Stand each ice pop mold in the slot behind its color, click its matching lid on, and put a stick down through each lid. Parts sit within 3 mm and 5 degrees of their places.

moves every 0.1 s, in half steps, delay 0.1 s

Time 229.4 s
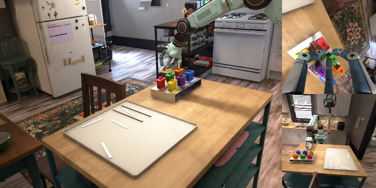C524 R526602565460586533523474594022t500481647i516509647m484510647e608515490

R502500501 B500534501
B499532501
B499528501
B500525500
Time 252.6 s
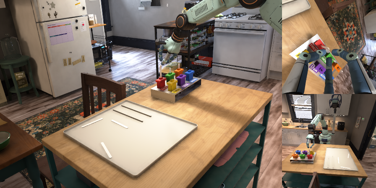C524 R525594565460584537526472592018t500482647i515509647m485508647e601513477

R498498499497496498500
R500500500
hold
hold
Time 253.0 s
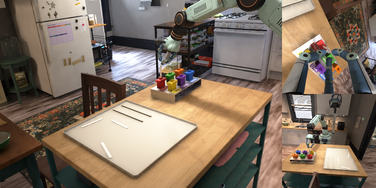C524 R525593564460586533522474594018t500482647i515509647m485508647e600515478

hold
hold
R494502503494502494500t500506500i495497500m504497500
R488504509489506487500
R484508511488506486500t500506500i495497500m505497500
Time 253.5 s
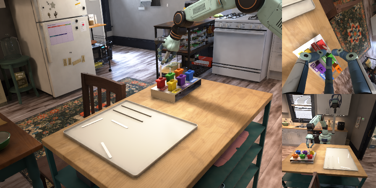C524 R524593565463588531522476595014t500485647i513508647m487508647e600516479

R486510508488506486500t500506500i495497500m505497500
R492512505492504490500t500506500i495497500m505498500
R496514502t500506500i495497500m505497500
R500512500t500503499i497498499
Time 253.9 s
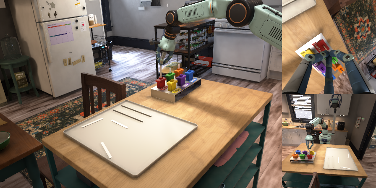C524 R522596567472593525524481595001t500492647i508505647m492505647e594528484

R500512500t500505497i494496496m506496496
R499514502500502500500t500506497i493496496m507496496
R499518502500504500500t500508496i491495495m509495494
R499524502500504500500
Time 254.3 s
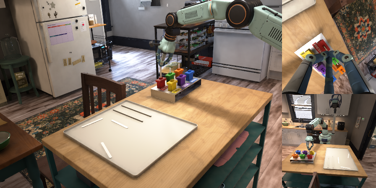C524 R522598567472593526525481595000t500494647i506504647m494504647e594529484

R499530502500504500500
R499534502500506500500
R499534502500506500500
R499532502498506499500m508494495
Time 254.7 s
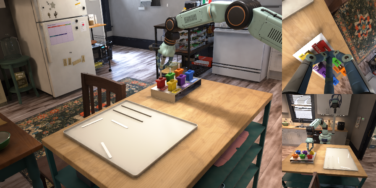C524 R522604567473592527529481594000t500494647i506504647m494504647e593531484

R501532503
R501528503500502500500
R499522502
R500514500t500507497
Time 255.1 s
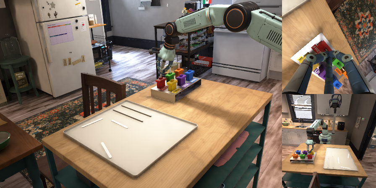C524 R522608567473592527531481593000t500494647i506504647m494504647e592533485

hold
R500508500
R500500500t500505498i494496497m506496497
R500492500503496502500t500502499i498499499m502498499
